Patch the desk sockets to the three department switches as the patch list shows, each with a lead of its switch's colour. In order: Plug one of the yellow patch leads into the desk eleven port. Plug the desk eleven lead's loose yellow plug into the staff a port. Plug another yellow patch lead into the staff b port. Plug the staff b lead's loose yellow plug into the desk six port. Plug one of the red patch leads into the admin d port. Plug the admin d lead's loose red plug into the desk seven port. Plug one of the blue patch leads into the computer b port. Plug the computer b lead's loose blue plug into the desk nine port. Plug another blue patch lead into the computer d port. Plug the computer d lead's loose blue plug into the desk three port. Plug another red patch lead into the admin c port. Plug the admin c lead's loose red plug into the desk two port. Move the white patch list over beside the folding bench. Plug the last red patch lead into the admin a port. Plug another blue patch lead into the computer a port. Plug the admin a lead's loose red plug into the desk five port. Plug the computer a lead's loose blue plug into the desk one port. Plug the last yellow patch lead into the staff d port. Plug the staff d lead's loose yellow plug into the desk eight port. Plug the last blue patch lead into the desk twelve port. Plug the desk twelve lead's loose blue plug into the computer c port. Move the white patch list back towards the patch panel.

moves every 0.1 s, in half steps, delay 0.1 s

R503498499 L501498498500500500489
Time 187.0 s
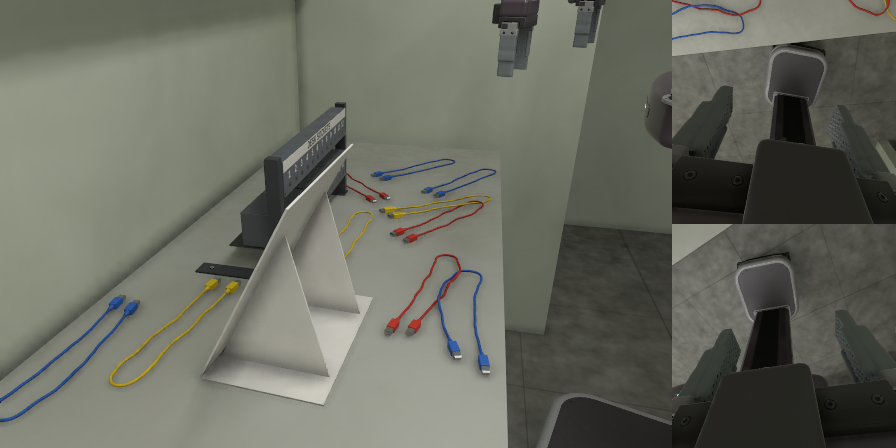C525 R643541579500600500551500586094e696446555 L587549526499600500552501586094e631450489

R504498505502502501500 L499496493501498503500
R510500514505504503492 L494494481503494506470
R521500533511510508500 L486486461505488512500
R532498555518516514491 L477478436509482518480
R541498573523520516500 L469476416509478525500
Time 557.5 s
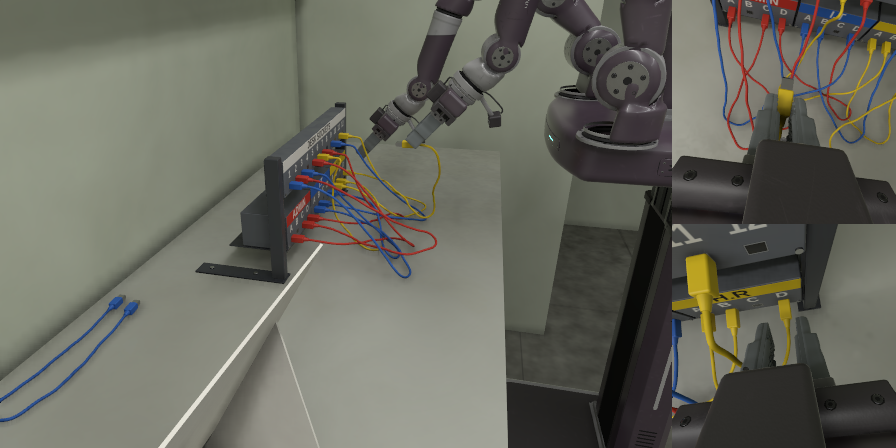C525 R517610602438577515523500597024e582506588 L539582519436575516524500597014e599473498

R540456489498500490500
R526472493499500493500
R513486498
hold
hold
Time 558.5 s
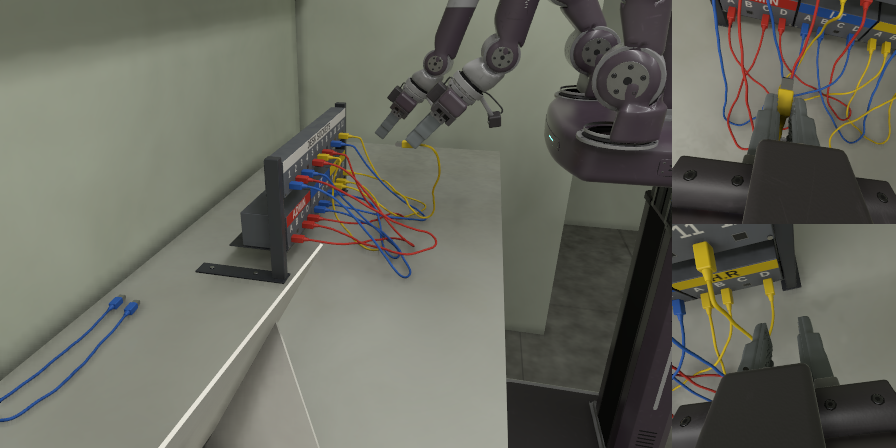C525 R530598605442580518529499596028e593491588 L538582520436575516524500597014e599473498

R569460567507522508500 L496500525
R571458571507524508500 L490502549
R574460570508524506500 L485502571
R572460569508522506500 L481502589
R572460569507524508500 L477502596
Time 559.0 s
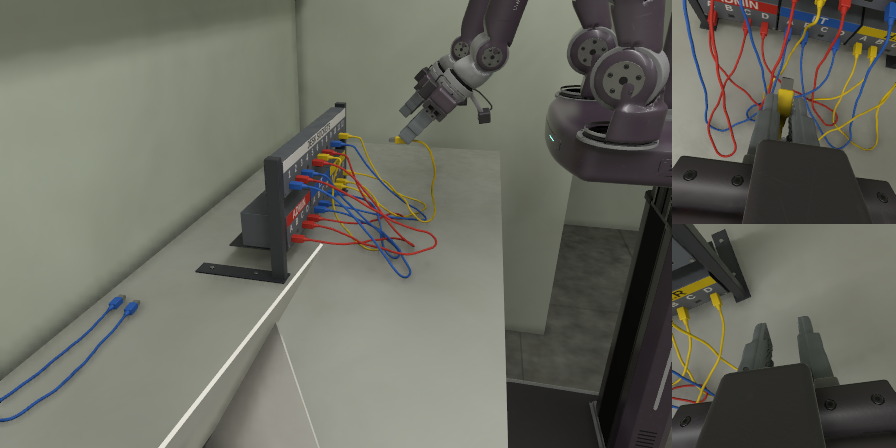C525 R548588623442574534548497588028e606482593 L535583532436575515524501597014e596475504

R574458570509524509500 L471504591
R574458570510524507500 L466508582503502499500
R573458567508524506500 L461512570
R573458567507524508500 L455516560
R575458568507524508500 L454518550
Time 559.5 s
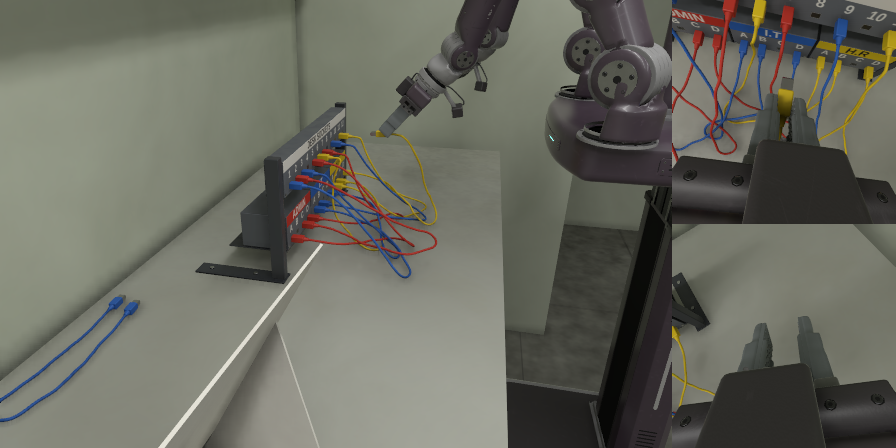C525 R567577642445567551565496576028e620476596 L526586554436576515524500597014e590481518

R575458568507524508500 L453520543
R575456568508524506500 L453524534
R575456568508524506500 L454526523
R576456567507524508500 L456526515
R574458566507524508500 L462522512
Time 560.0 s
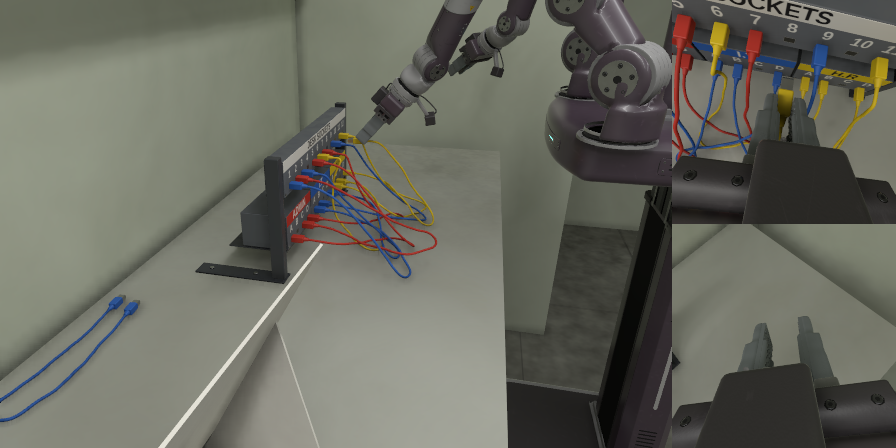C525 R587566661453559565580498560028e633472596 L514594564436576515524500597014e581492526

R570460561508522506500 L474516507501500503500
R563464553508520506500 L483508502
R546474537506514505500 L492502498502500501500
R530482525504510502500
R515490510502506501500 L501498498
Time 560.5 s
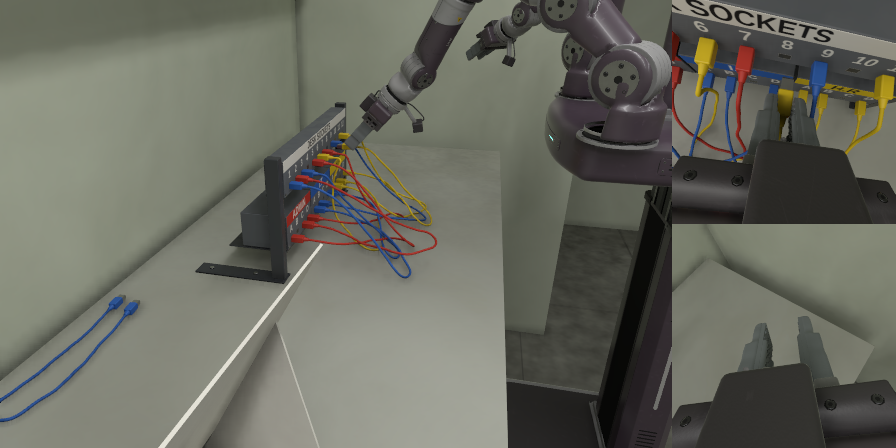C525 R602558675460553575588500547028e639470595 L508597566436575516524500597014e576497528

hold
R503498499
hold
L502498496
L497498496
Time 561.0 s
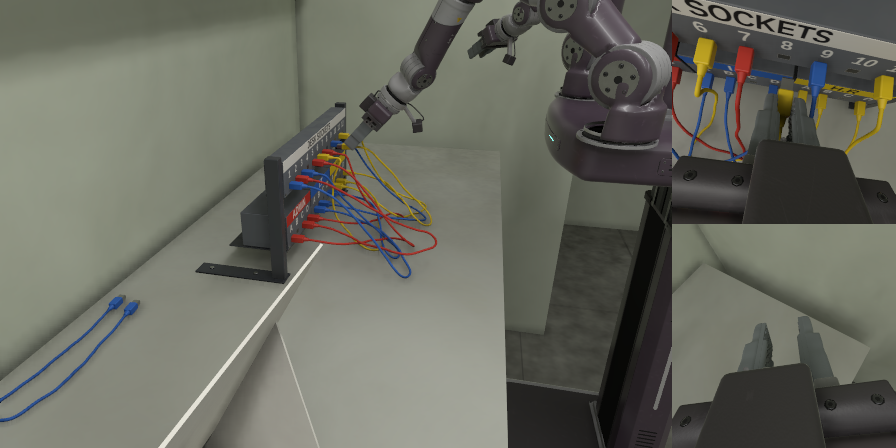C525 R603558676462553576589500545028e640470596 L508597566436575516524500597014e576498528

L491500495
L485502494
L479504496500502500500
L479502498
L481498501
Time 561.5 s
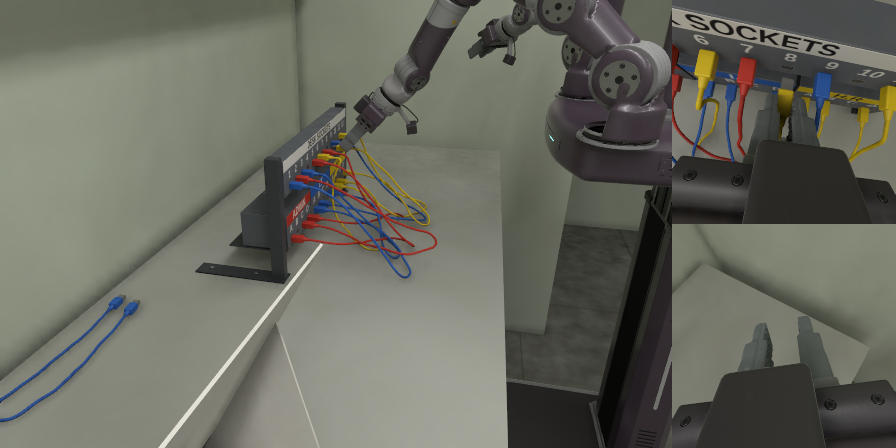C525 R603558676462553576589500545028e640470595 L504598566436575516525500597014e574499528

L485498503
L486496502
L487496500
L486498502
hold
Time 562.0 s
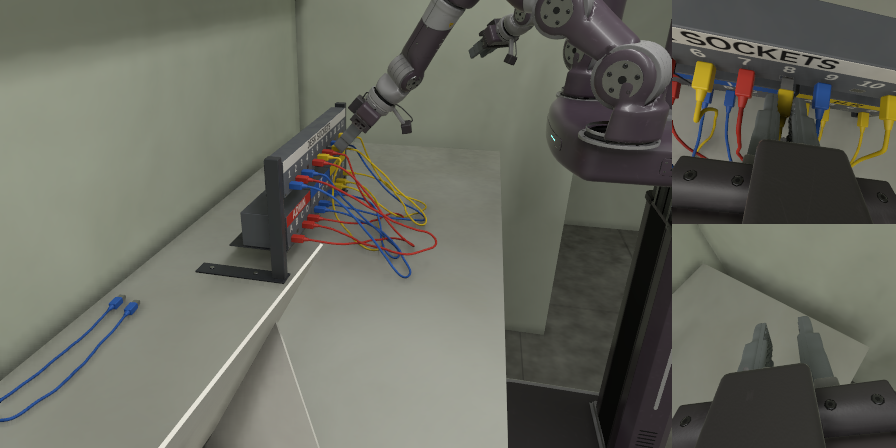C525 R604557676461553576589500545028e640470596 L502598567437576516525500597014e572501528

hold
L488498501
L494498499
L505498496
L515496492
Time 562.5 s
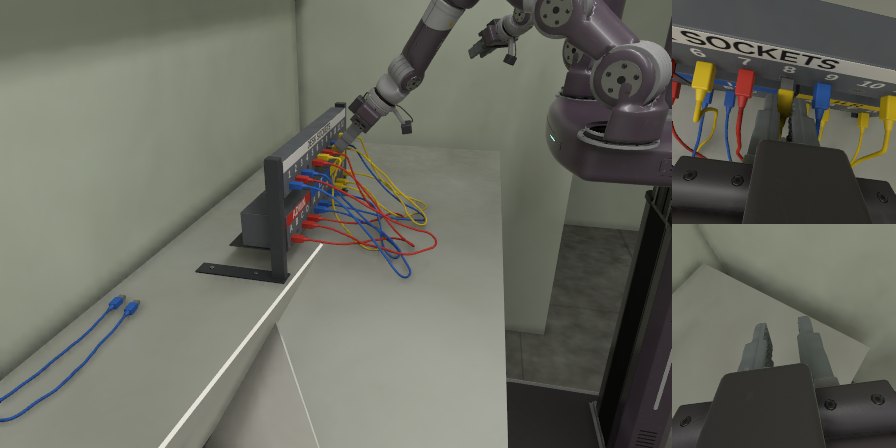C525 R603557676462553576589500545028e640470596 L502598567437576516525500597014e573501528

L527498492
L530496491
R505496496 L524498492
L514498494
hold
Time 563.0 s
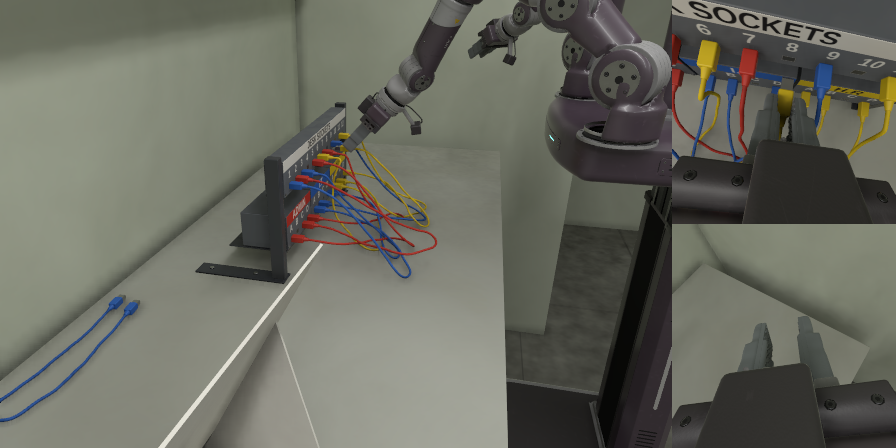C525 R603557676462553576589500545028e640470595 L508598565436575517525500597014e575498528

hold
hold
L502498496
hold
L499496497
L494496499
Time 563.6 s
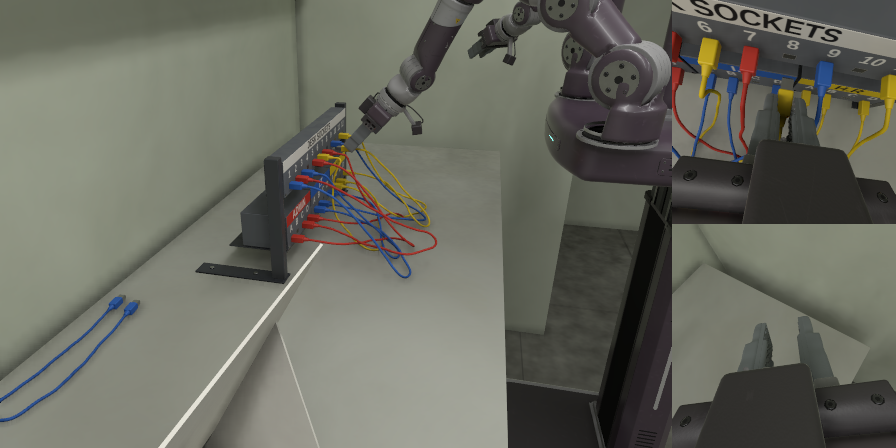C525 R603557676462553576589500545028e640470595 L508598565436575517525500597014e576498528

L486494502
L480494503
L480496503
L481496501501500503500
L486498502
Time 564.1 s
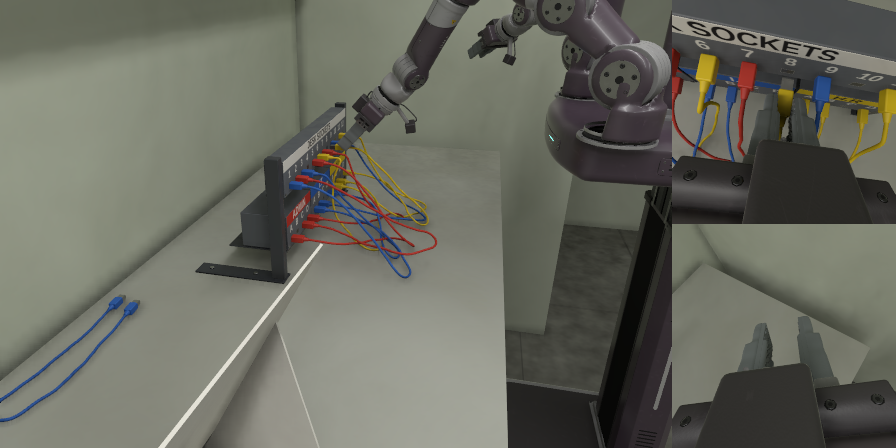C525 R603557676462553576589500545028e640470595 L504597566436575516525500597014e574499527

L487498502
L490496502
L490494502
L493494501
hold
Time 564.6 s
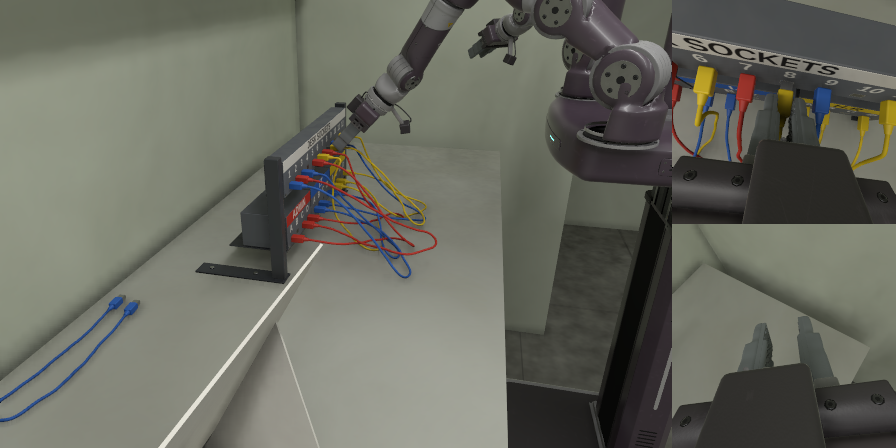C525 R603557676462553576589500545028e640470595 L501598566436575516524500597014e573501528

hold
L490496502
L484498501
L480500503
L478500504
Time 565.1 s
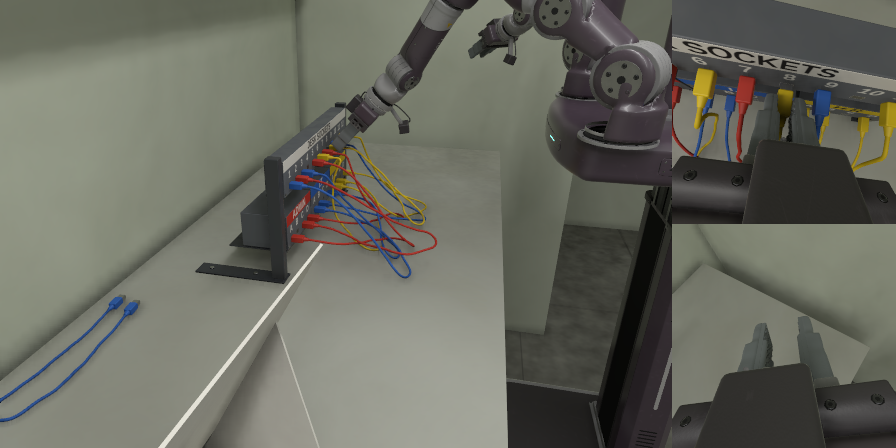C525 R603557676462553576589500545028e640470595 L500598567436575516525500597014e572501528

L476496503
L476494503
hold
L478498504
hold
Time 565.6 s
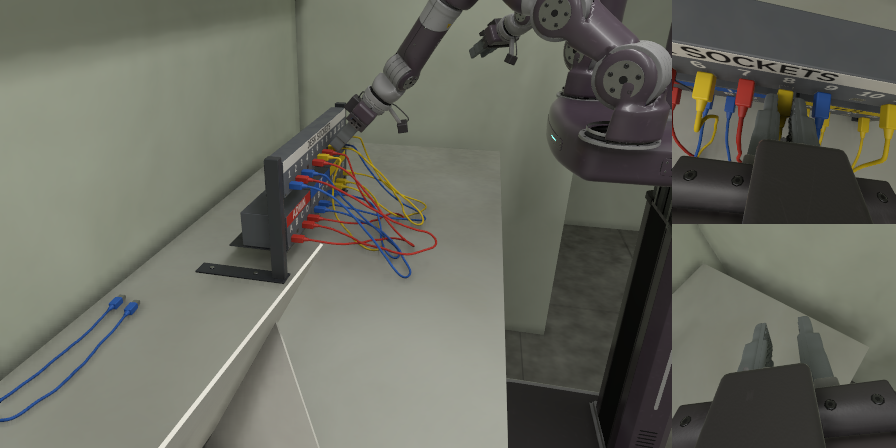C525 R604557676461553576589500545028e640470595 L500598567437576516525501597014e571502528

hold
hold
hold
L480496503
L480494503
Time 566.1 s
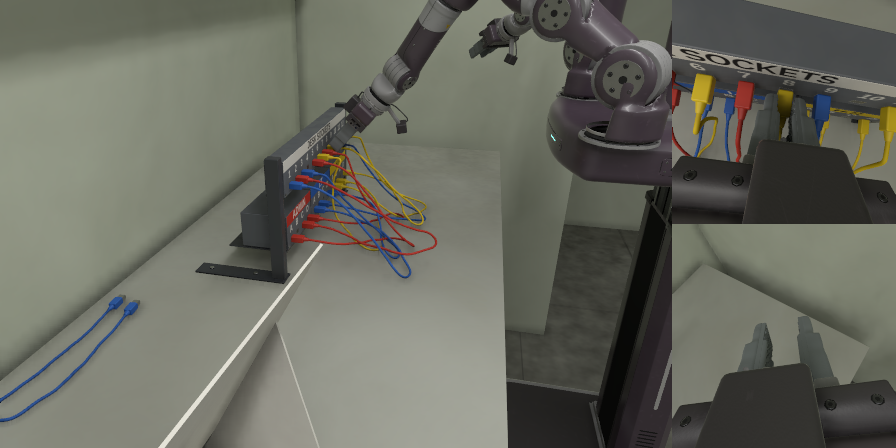C525 R604557676461553576589500545028e640470595 L499598567437576516525500597014e571502528

L480492503
L479490505
L478492502
L477496501
L478498502
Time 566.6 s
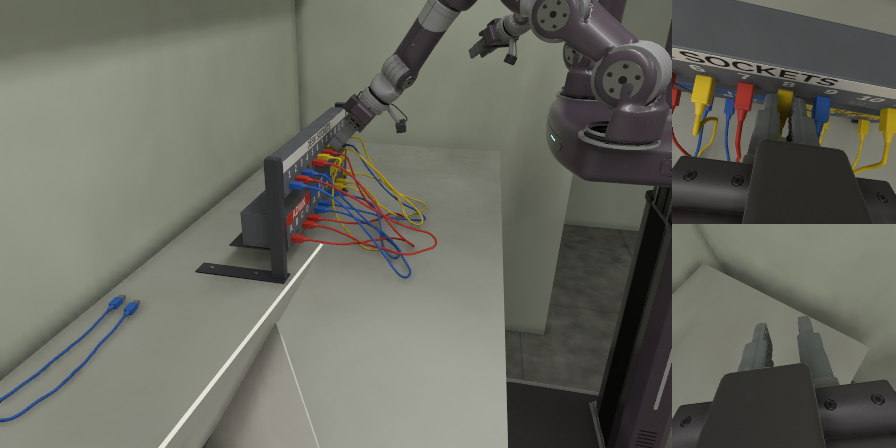C525 R604557676461553576589500545028e640470595 L499598567437576516525500597014e571502528

L478498504
hold
L478496504
hold
L478494502
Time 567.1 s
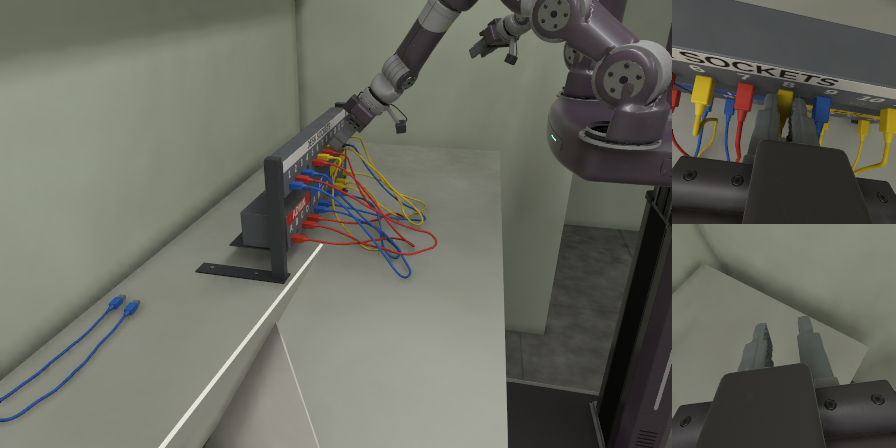C525 R604557676461553576589500545028e640470595 L499598567437576516525500597014e571503528

hold
hold
L478494504
hold
L477492506
L477490506
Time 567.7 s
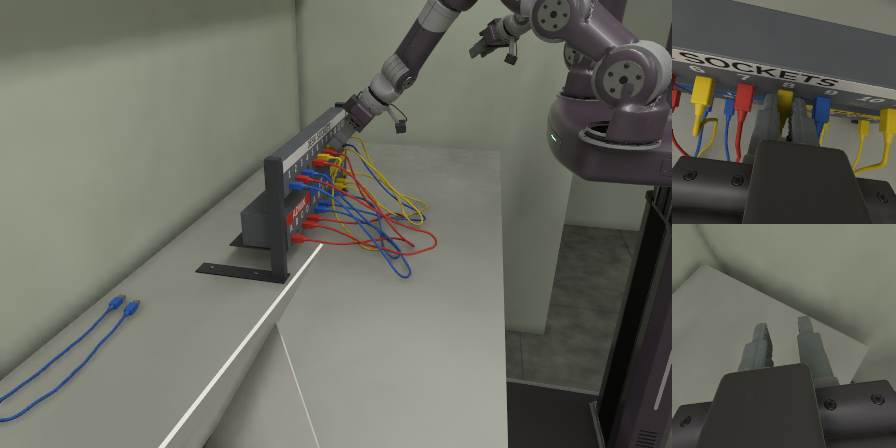C525 R604557676461553576589500545028e640470595 L499598567437576516525500597014e571503528

L476492503
L474496502
L476496503
L475498505
L475496505
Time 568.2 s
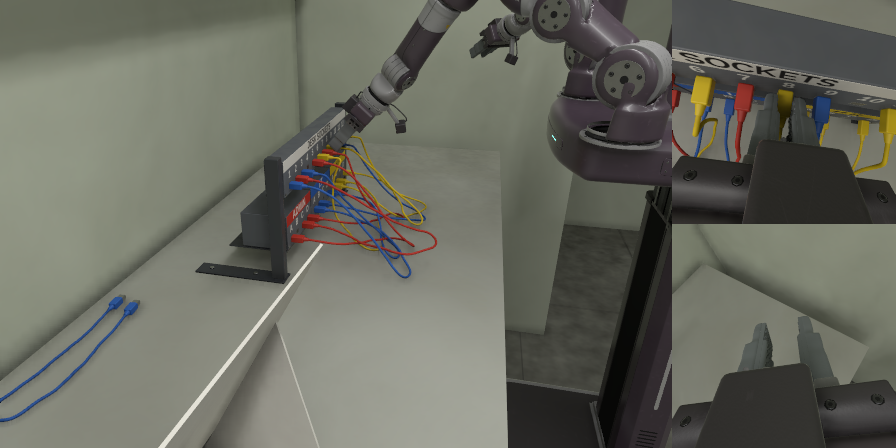C525 R604557676461553576589500545028e640470595 L499598567437576516525500597014e571503528

hold
L475494505
hold
hold
L481496501
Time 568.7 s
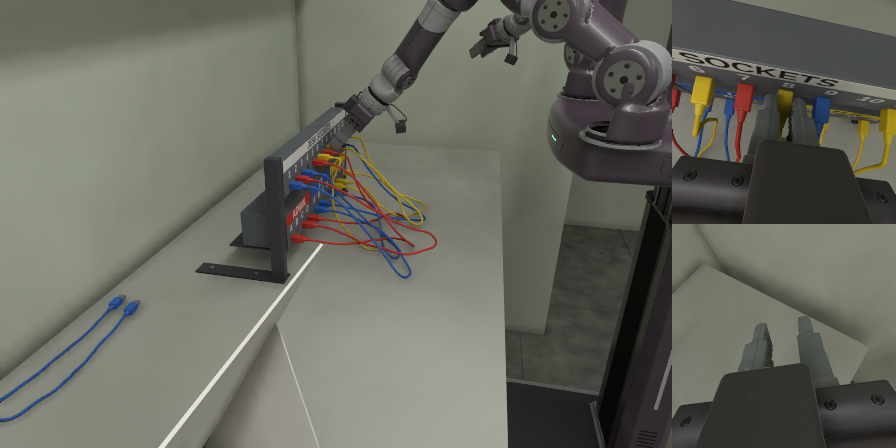C525 R604557676461553576589500545028e640470595 L499598567437576516525500597014e571503528

L488496501
L495496497
L499498497503500504510
L502498496
hold
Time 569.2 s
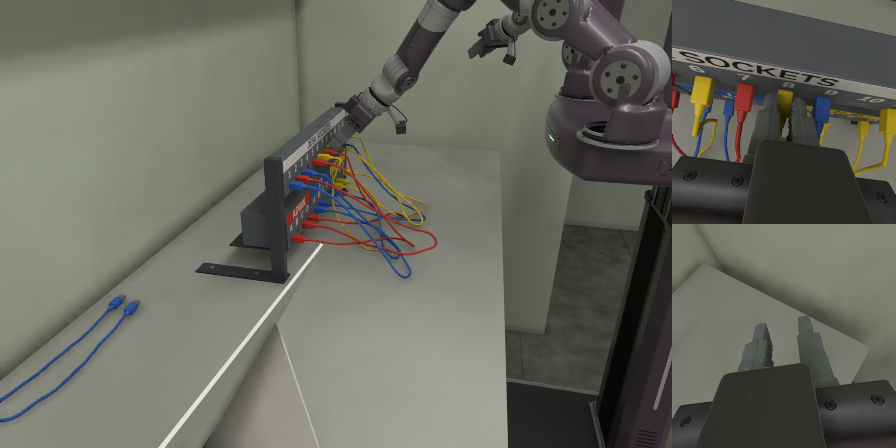C525 R603557676462553576589500545028e640470595 L499598567436575517525500597018e571502528

hold
L504496497
L504492497
L506484497
L513468496
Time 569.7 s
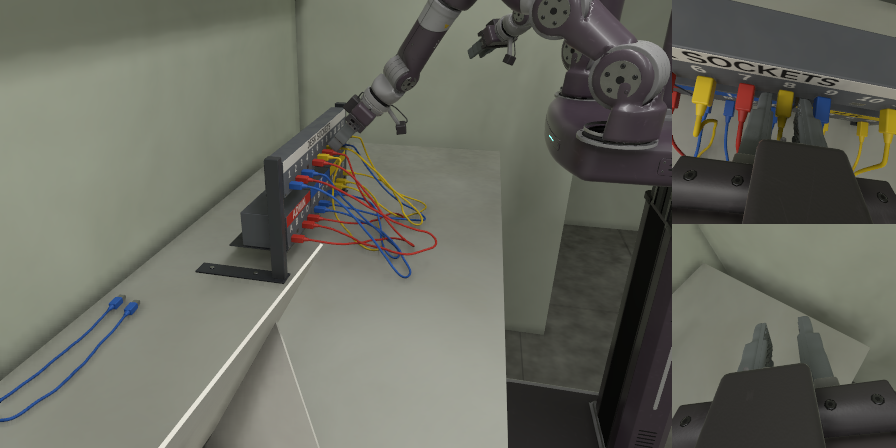C525 R603557676462553576589500545028e640470595 L499598567435574517525500597024e572501527

L522452493499500497503
L540436487498500495500
L556428484497500492500
L560430484497502489500
L557438487498502490500
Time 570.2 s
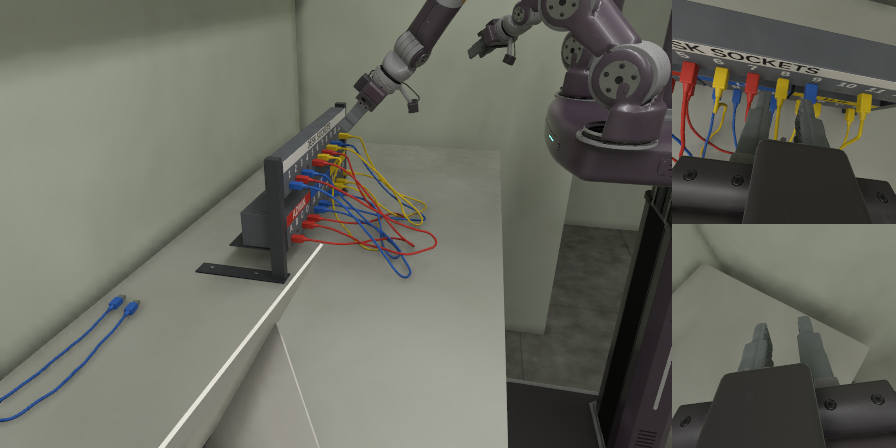C525 R603557676462553576589500545028e640470595 L507584565438577516525500597027e580489523

L542456488499500493500
L527472492498500495500
L512486495
hold
L502500496
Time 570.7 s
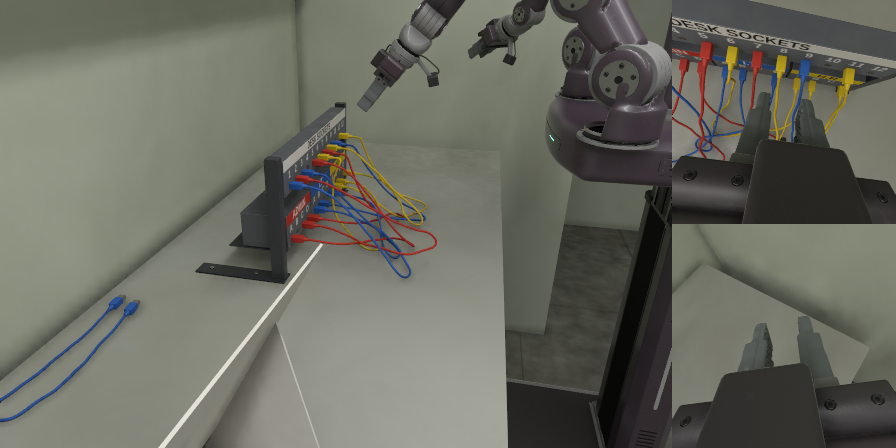C525 R603557676462553576589500545028e640470595 L516574563443581515526500597027e588480518

hold
hold
B503504500
B507511500
B512519500
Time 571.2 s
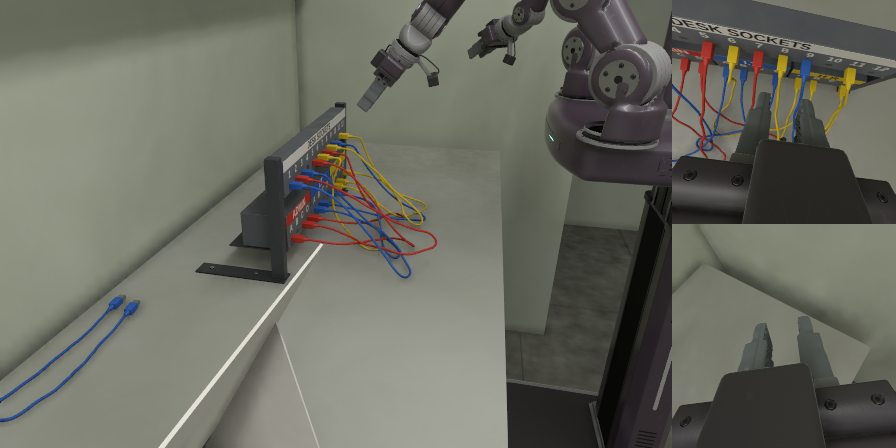C525 R602558676461553576589500545028e639470595 L516574562443581515526500597027e587480518

B517526500
B521533500
B525539500
B529545500
B532550500
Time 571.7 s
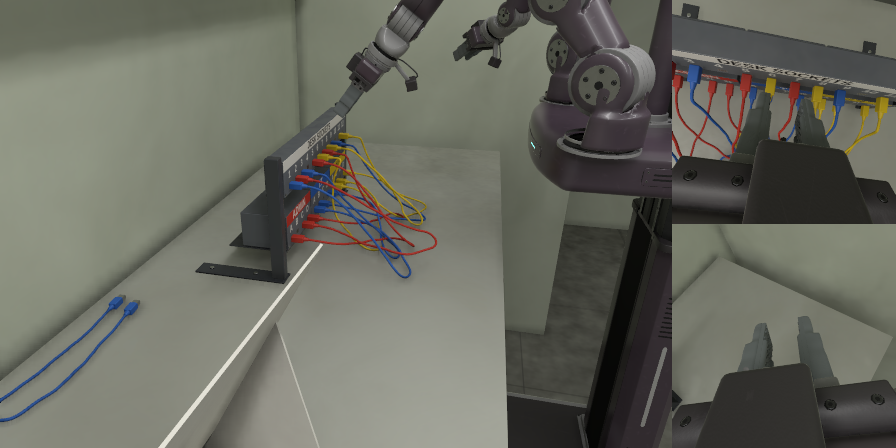C525 R587557661461553576589500545028e626470582 L501574548443581515525500597027e574480505

B534553500
B536556500
B537558500
B538559500
B537558500
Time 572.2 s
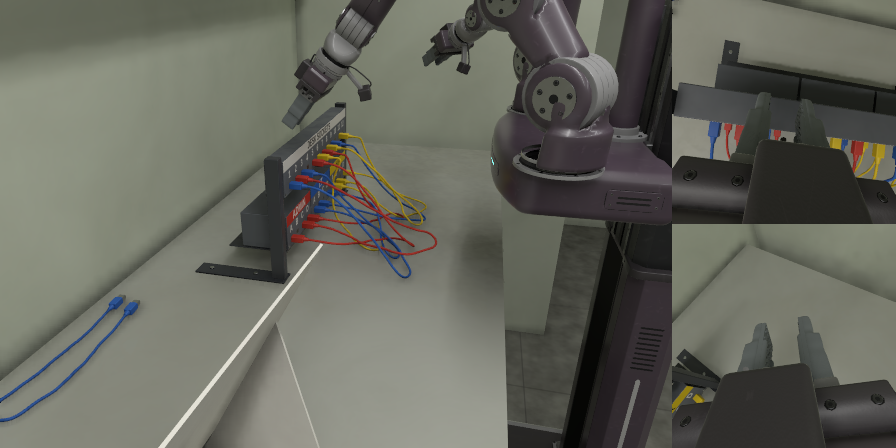C525 R561557637462553576589500545028e601470559 L474574524443581515526500597027e549480482

B537557499
B535554499
B533550500
B529546500
B526541500
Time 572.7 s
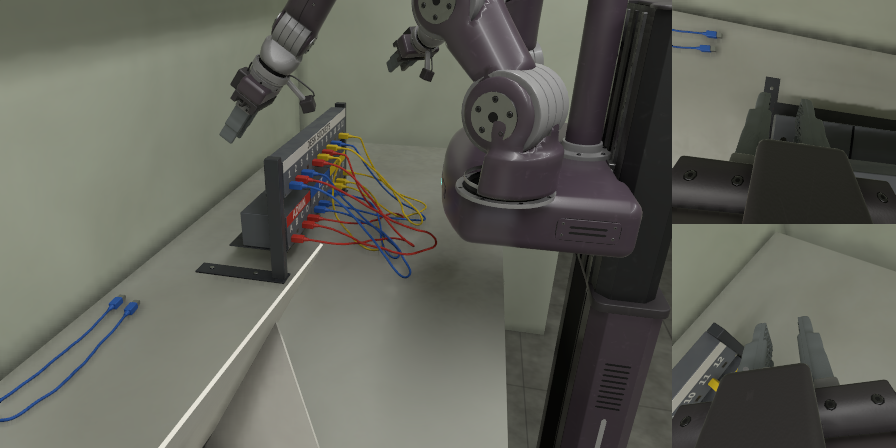C525 R535557613462553576589500545028e575470535 L449574500443581515526500597027e522480457

B522535500
B518528500
B514521500
B509513500
B504506500
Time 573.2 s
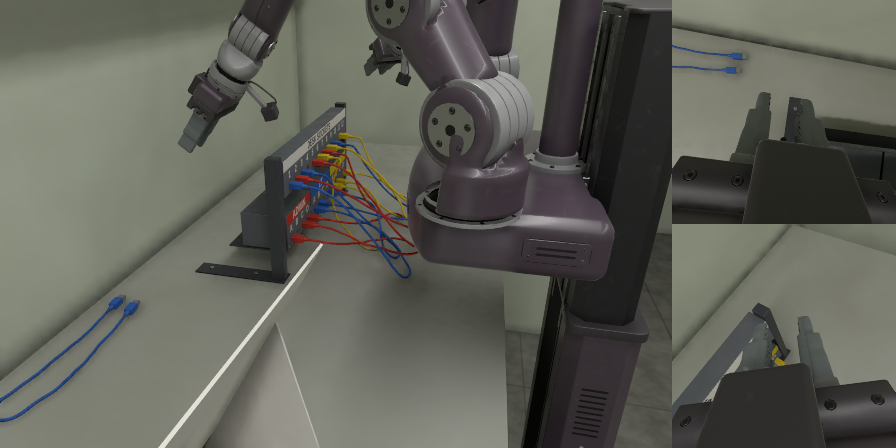C525 R522557599462553576589500545028e560470520 L435574487443581515526500597027e507480443

hold
hold
hold
hold
hold
